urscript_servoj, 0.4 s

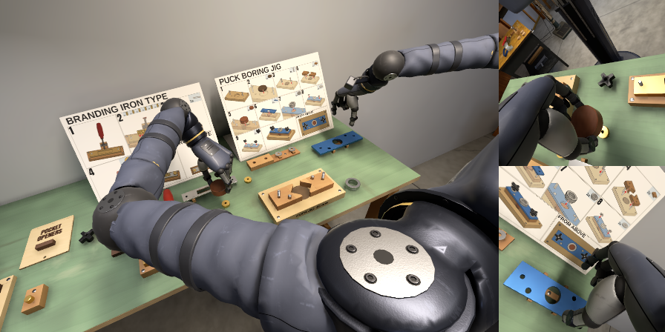R joints 94 61 -99 116 56 -66 67, 546 -252 1007, -1 0 -100, 100 -5 -1, 47, tips 15 4 124, 15 88 126, 6 44 74, -10 40 66, -22 39 60. L joints 77 39 -77 72 113 -108 -112, 508 233 979, 0 1 -100, 87 50 1, 28, tips 15 -16 124, 15 -75 125, 7 -43 64, -10 -41 57, -22 -41 52. Torso joints 727. Base. Camera 45 340 1454, 68 -30 -67, -48 -88 -9
servoj([1.6393, 1.0561, -1.7340, 2.0201, 0.9698, -1.1599, 1.1733]) # right
rq_move(130) # right
set_thumb([0.015, 0.004, 0.124]) # right
set_index([0.015, 0.088, 0.126]) # right
set_middle([0.006, 0.044, 0.074]) # right
set_ring([-0.010, 0.040, 0.066]) # right
set_little([-0.022, 0.039, 0.060]) # right
servoj([1.3474, 0.6821, -1.3507, 1.2641, 1.9648, -1.8794, -1.9562]) # left
rq_move(181) # left
set_thumb([0.015, -0.016, 0.124]) # left
set_index([0.015, -0.075, 0.125]) # left
set_middle([0.007, -0.043, 0.064]) # left
set_ring([-0.010, -0.041, 0.057]) # left
set_little([-0.022, -0.041, 0.052]) # left
set_torso([0.727])
set_base([0.000, 0.000, 0.0000])

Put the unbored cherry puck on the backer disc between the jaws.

servoj([1.6410, 1.0569, -1.7332, 2.0215, 0.9712, -1.1610, 1.1729]) # right
rq_move(131) # right
set_little([-0.021, 0.039, 0.059]) # right
servoj([1.3958, 0.5454, -1.4447, 1.4169, 2.0178, -1.8313, -1.9089]) # left
rq_move(220) # left
set_thumb([0.016, -0.039, 0.119]) # left
set_index([0.017, -0.054, 0.120]) # left
set_middle([0.007, -0.044, 0.063]) # left
set_ring([-0.010, -0.042, 0.056]) # left
set_little([-0.022, -0.042, 0.051]) # left
set_base([0.000, 0.000, 0.0004])
